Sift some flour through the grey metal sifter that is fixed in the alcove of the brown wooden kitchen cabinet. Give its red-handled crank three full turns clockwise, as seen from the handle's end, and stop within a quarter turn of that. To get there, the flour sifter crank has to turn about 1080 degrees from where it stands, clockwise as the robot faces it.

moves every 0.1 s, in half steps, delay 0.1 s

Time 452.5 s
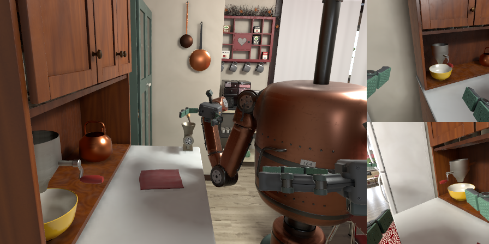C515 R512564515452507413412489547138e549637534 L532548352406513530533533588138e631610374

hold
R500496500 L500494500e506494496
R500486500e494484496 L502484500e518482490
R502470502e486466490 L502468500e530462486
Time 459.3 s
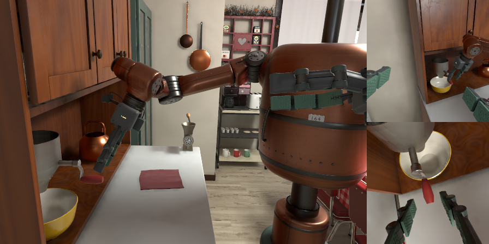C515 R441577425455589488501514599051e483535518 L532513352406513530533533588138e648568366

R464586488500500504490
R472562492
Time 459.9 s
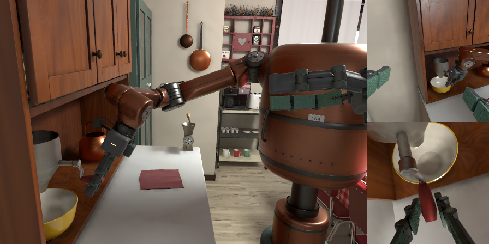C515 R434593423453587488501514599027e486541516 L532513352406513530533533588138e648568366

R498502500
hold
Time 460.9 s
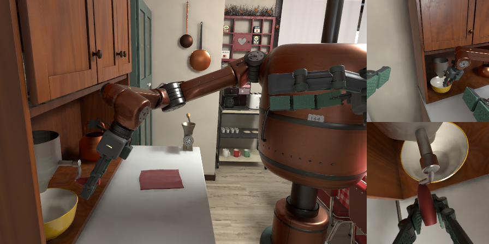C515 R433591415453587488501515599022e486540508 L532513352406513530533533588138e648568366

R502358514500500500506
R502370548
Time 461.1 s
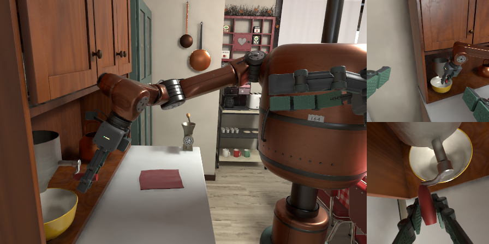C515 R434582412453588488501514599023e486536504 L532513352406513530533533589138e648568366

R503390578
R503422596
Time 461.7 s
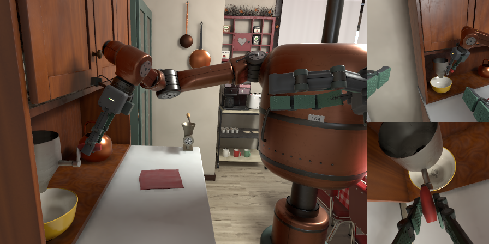C515 R434563426453587486501516599025e482528518 L532513352406513530533533588138e648568366

R500618546
R502638512
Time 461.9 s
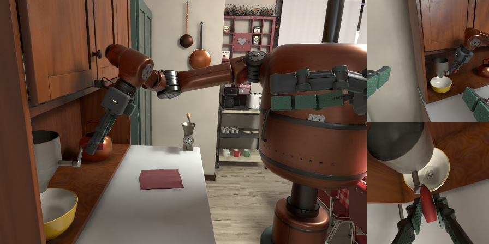C515 R434566432453587486501516599025e482530524 L533513352406513530533533588138e648568366

R502640474
R501626438 L498502496
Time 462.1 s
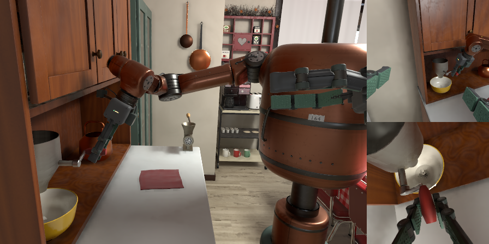C515 R434576436453587488501515599024e483534527 L533513353406513530533533588138e648568366

R503602408 L500502494
R503558390
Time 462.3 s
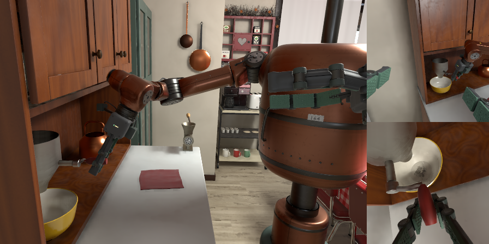C515 R433586435453587488501514599022e484539526 L532513353406513530533533588138e648568366

R505514382
R507466394
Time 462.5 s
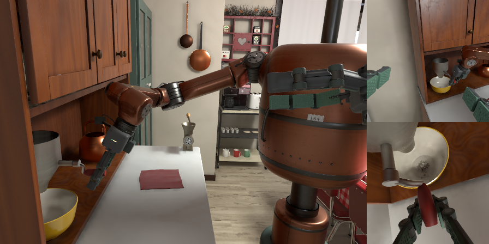C515 R433594427453587487501515599020e486542520 L532513353406513530533533588138e648568366

R507432414
R505398446e497456440
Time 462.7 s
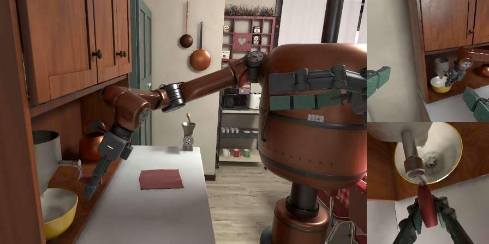C515 R433594419453588488501514599020e486541511 L532513352406513530533533589138e648568366

R504376474
R502364506 L502498502
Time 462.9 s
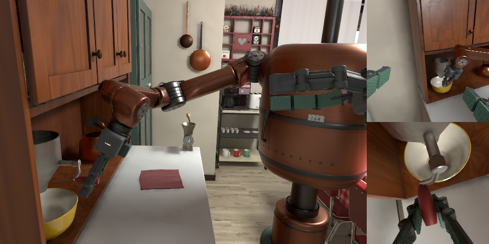C515 R434588413454588488501514599022e486538505 L532513352406513530533533589138e648568366

R502366540 L504498502
R503384572
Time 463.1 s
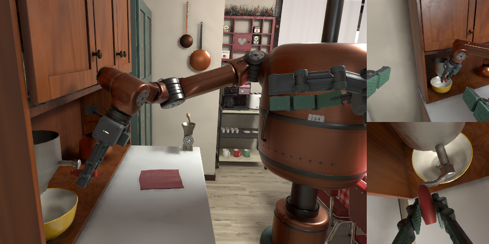C515 R434578411453588488501514599023e485534504 L532513352406513530533533589138e648568366

R503410592
R501450600
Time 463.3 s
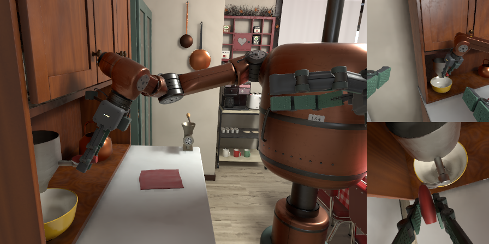C515 R434569415453587487500514599024e484531507 L532513352406513530533533588138e648568366

R503488598
R501532590
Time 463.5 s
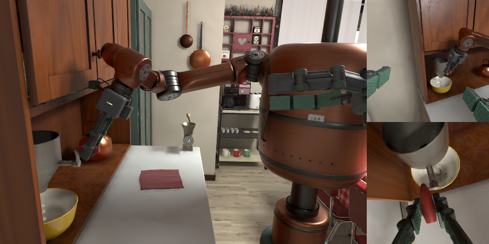C515 R434564422453587486500515599024e482529514 L532513352406513530533533588138e648568366

R503572576
R502612550
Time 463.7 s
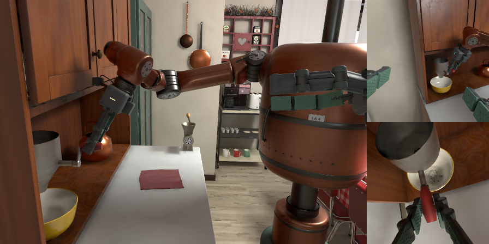C515 R434563429453587486500516599025e482529521 L533513352406513530533533588138e648568366

R502634520
R502640484
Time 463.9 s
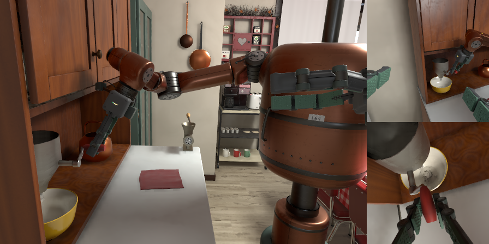C515 R434569434453587487501515599024e482532526 L533513352406513530533533588138e648568366

R502634448
R503608418 L498502496
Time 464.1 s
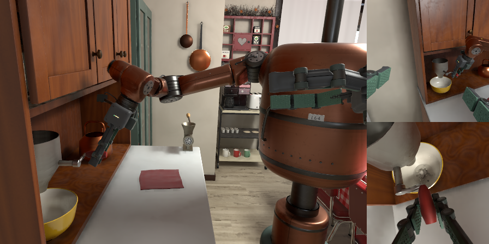C515 R434579436453587488501515599023e484536528 L532513353406513530533533588138e648568366

R503574392 L502502494
R503526382
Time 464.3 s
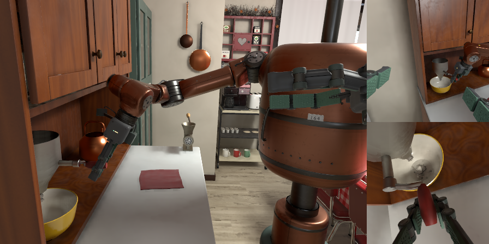C515 R433590433453588488501514599021e485541524 L532513353406513530533533588138e648568366

R505482386
R507442410e505474408
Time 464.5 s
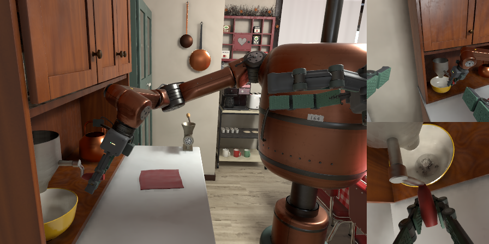C515 R433594424453588488501515599021e486542516 L532513353406513530533533588138e648568366

R505408436 L500498502
R506382468
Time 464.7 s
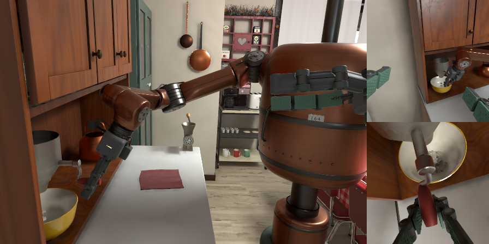C515 R433592416453588488501514599021e486541509 L533513352406513530533533589138e649568366

R504366496
R504366532 L504498502
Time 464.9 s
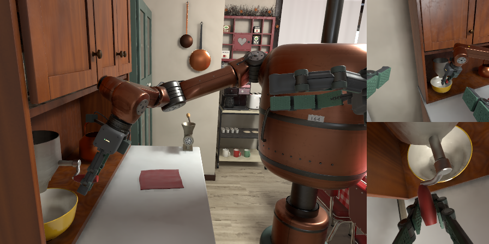C515 R433584412453588488501515599022e486538504 L532513352406513530533533589138e648568366

R503378564
R503406590 L502498506
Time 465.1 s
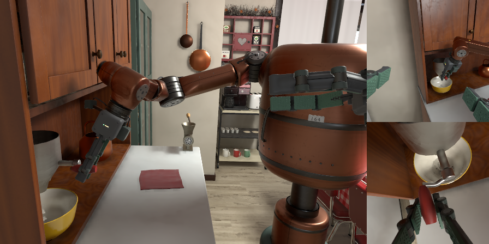C515 R434574412453587487501515599024e485533504 L532513352406513530533533589138e648568366

R503440600
R501482600
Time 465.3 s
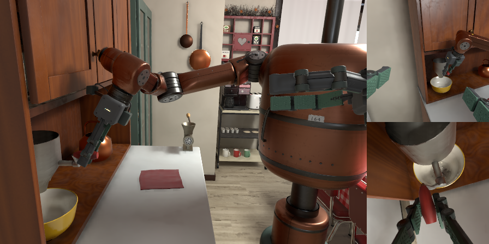C515 R434566418453587487500515599024e483530509 L532513352406513530533533588138e648568366

R503522594
R503566580
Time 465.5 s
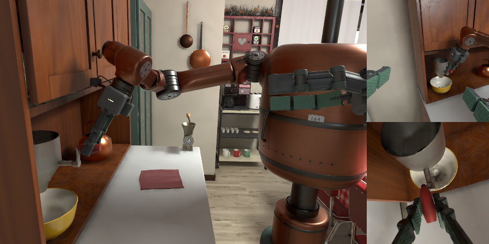C515 R434563425453587486500516599024e482529516 L532513352406513530533533588138e648568366

R503604560e513552558
R502634528
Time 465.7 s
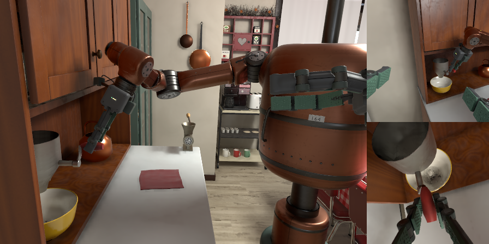C515 R434564431452587486500516599025e482530523 L533513352406513530533533588138e648568366

R502642492
R502636458
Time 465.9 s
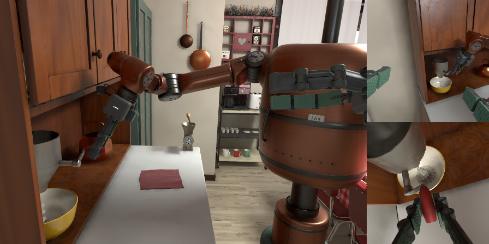C515 R434572436453587487501515599024e483534527 L533513353406513530533533588138e648568366

R503616430
R503582416
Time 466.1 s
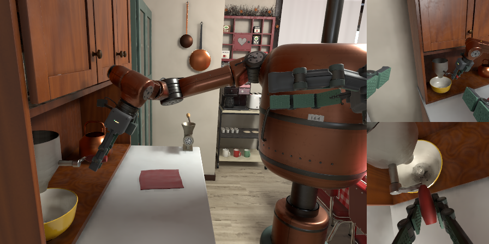C515 R433583436453587488501514599022e484539527 L532513353406513530533533588138e648568366

R505546416
R505520438
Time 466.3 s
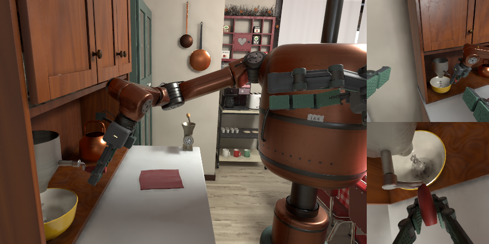C515 R433592430453588488501514599021e486542522 L532513353406513530533533588138e648568366

hold
L500498504
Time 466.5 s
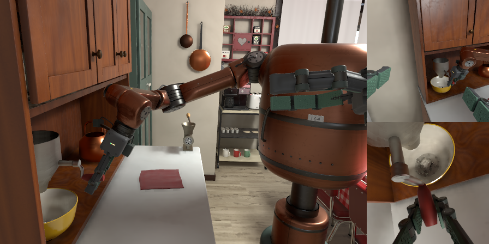C515 R433594424453588488501514599021e486543517 L532513352406513530533533589138e649568366

R504500494
L500498502
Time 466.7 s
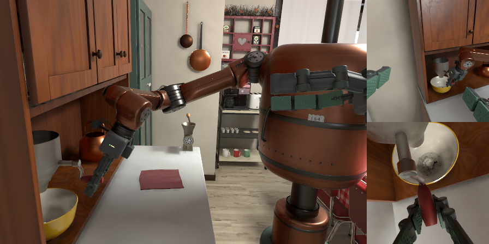C515 R433594423453587488501514599021e486543515 L533513352406513530533533589138e649568366

hold
R504500496500500500512
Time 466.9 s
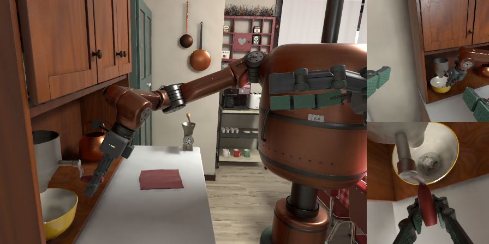C515 R433594423453587488501514599021e486543515 L532513352406513530533533588138e648568366

R506498496
R508494496500500500528
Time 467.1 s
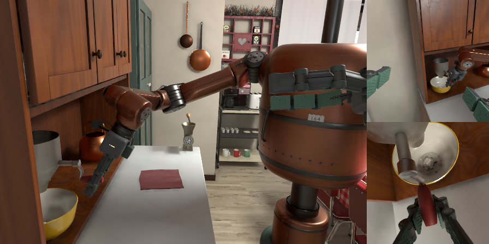C515 R433594423453587488501514599021e486543515 L532513352406513530533533588138e648568366

R512486502
R518472506500500500531
